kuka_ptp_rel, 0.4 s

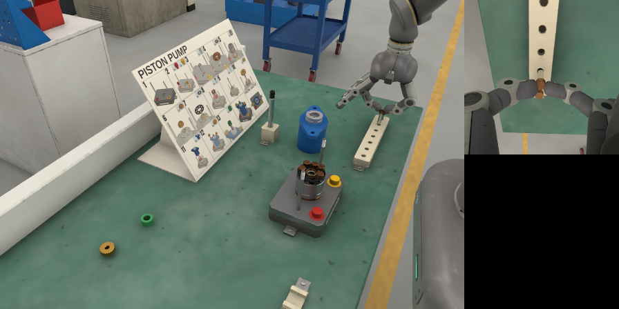R joints 94 49 27 93 -42 52 -60, 217 -573 69, 0 0 -100, 99 -14 0, 7, tips 0 -17 158, 30 111 168, 0 13 160, -30 111 168. Torso joints 841. Base. Camera 270 418 609, 30 -73 -61, -93 -37 -1

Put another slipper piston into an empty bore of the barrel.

PTP_REL {A1 1.76, A2 -8.62, A3 3.93, A4 5.95, A5 1.20, A6 3.63, A7 0.41}
GRIP(0.0)
SET_index({index_x 0.0, index_y -8.9, index_z 4.5})
SET_ring({ring_x 0.0, ring_y -8.0, ring_z 4.5})
